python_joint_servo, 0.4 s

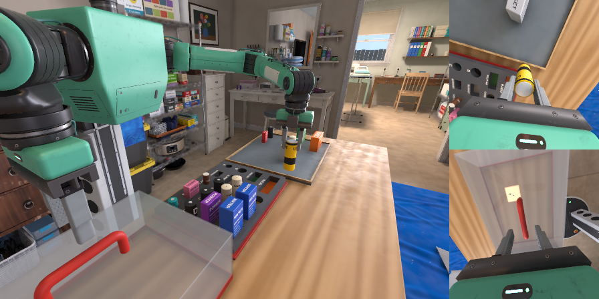R joints 85 97 -87 131 -90 88 -42, 364 -461 409, 0 1 -100, -97 25 0, 46. L joints 84 28 -94 89 85 -83 -37, 630 111 328, 0 1 -100, 99 -14 0, 38. Torso joints 663. Camera 627 -613 608, -29 88 -39, 95 31 -1
right.servo_j([1.492, 1.693, -1.513, 2.281, -1.577, 1.542, -0.733])
right.gripper.move(0.046)
left.servo_j([1.472, 0.493, -1.647, 1.548, 1.475, -1.448, -0.643])
left.gripper.move(0.038)
torso.move(0.663)

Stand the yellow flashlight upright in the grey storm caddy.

right.servo_j([1.494, 1.693, -1.511, 2.282, -1.575, 1.544, -0.732])
left.servo_j([1.478, 0.327, -1.657, 1.580, 1.474, -1.457, -0.508])
left.gripper.move(0.033)
